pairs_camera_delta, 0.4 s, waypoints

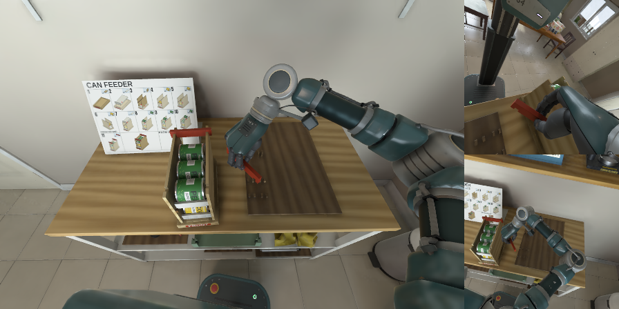R 32 22 492, -2 58 81, -77 51 -39, 6, tips 15 36 124, 24 57 125, 7 57 125, -10 41 57, -22 41 51. Base. Head 9 52. Camera 1450, 0 -62 -79

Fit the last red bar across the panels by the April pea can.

position x=-87 y=-6 z=-67 rotation rx=+0.0 ry=-17.0 rz=-21.7 grip=-6 thumb thumb_x=+2 thumb_y=+17 thumb_z=-6 index index_x=-2 index_y=-9 index_z=-3 middle middle_x=-1 middle_y=-9 middle_z=-4 ring ring_x=+0 ring_y=+0 ring_z=+0 little little_x=+0 little_y=+1 little_z=-1 | base forward=+0 left=+0 turn_left=+0.0
